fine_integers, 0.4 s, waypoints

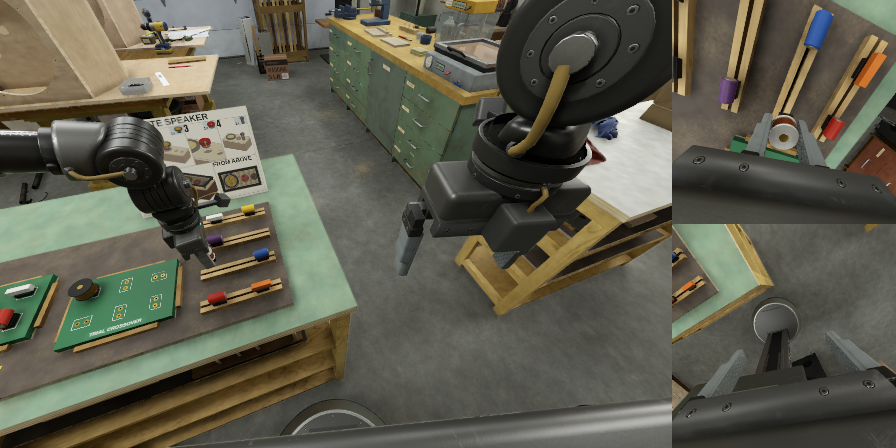R 277 -154 344, 0 0 -100, 0 -100 0, 110. L 486 271 93, 0 0 -100, -92 -39 0, 33. Base. Camera 129 -6 584, 66 -5 -75, -8 -100 0
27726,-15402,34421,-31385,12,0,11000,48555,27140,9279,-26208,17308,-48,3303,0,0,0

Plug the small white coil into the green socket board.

27690,-15385,34440,-31386,14,-8,11000,46828,30663,11048,-28575,13075,-8,0,-6,0,-5
